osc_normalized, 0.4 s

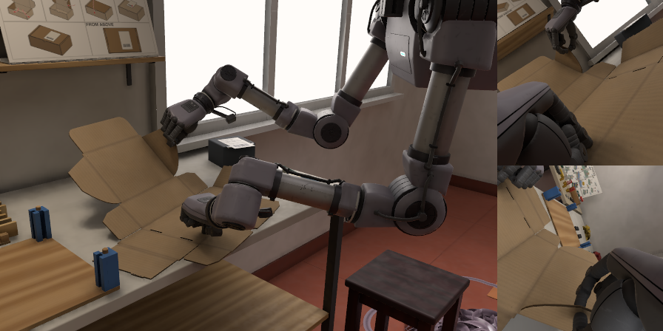R 620 -154 132, 55 5 -83, 28 93 24, 0, tips 14 35 109, 21 47 107, 5 45 62, -12 43 56, -28 40 51. L 480 98 12, 26 -37 -89, -53 72 -45, 0, tips 21 -44 81, 21 -50 125, 5 -43 75, -11 -40 66, -27 -38 59. Base. Camera 303 1026 472, 8 -95 -31, -100 -9 3

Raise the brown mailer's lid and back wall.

[0.126, -0.055, -0.082, 0.031, 0.069, 0.007, 1.00, -0.032, -0.091, 0.050, 0.006, 0.064, 0.044, 0.000, 0.000, 0.000, 0.000, 0.000, 0.000, 0.000, 0.000, 0.000, 0.000, 0.000, 0.000, 0.000, 0.000, 0.000, 1.00, 0.000, 0.000, 0.000, 0.000, 0.000, 0.000, 0.000, 0.000, 0.000, 0.000, 0.000, 0.000, 0.000, 0.000, 0.000, 0.000, 0.000, 0.000]
